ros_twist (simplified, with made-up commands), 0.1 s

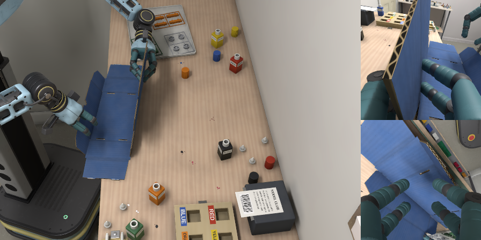R 347 -96 922, 27 30 -92, -93 34 -16, 30, tips 19 -23 131, 19 23 131, -19 23 131, -19 -23 131. L 433 155 925, 32 -91 -27, -92 -36 14, 0, tips 18 6 131, 19 -7 130, -19 -7 131, -19 5 130. Base. Camera 869 -771 1903, -20 61 -77, 95 31 0

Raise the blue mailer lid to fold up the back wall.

right_twist: {linear: {x: -0.110, y: 0.107, z: -0.006}, angular: {x: -0.50, y: -0.25, z: 0.47}}
right_gripper: {position: 0.029}
right_thumb: {thumb_x: 0.000, thumb_y: 0.000, thumb_z: 0.000}
right_index: {index_x: 0.000, index_y: 0.000, index_z: 0.000}
right_middle: {middle_x: 0.000, middle_y: 0.000, middle_z: 0.000}
right_ring: {ring_x: 0.000, ring_y: 0.000, ring_z: 0.000}
left_twist: {linear: {x: 0.000, y: 0.000, z: 0.000}, angular: {x: 0.00, y: 0.00, z: 0.00}}
left_gripper: {position: 0.000}
left_thumb: {thumb_x: 0.000, thumb_y: 0.000, thumb_z: 0.000}
left_index: {index_x: 0.000, index_y: 0.000, index_z: 0.000}
left_middle: {middle_x: 0.000, middle_y: 0.000, middle_z: 0.000}
left_ring: {ring_x: 0.000, ring_y: 0.000, ring_z: 0.000}
cmd_vel: {linear: {x: 0.000, y: 0.000}, angular: {z: 0.00}}
